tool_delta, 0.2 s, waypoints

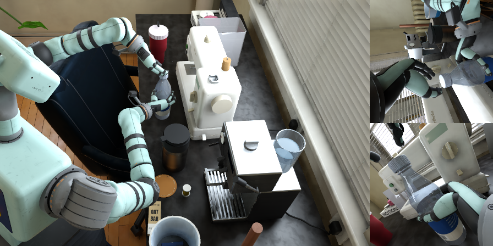R -7 967 958, 11 19 98, 99 1 -11, 53, tips 15 8 106, 17 74 108, 3 72 105. L -16 833 947, 65 70 31, -45 2 89, 33, tips 12 -17 105, 18 -62 105, 4 -62 105. Camera 1082, 6 77 64, 100 -8 0

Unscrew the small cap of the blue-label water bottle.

R498503503500500499485t497534493i500481499m500489498 L499501501512498512506t500503500i500497500m500497500
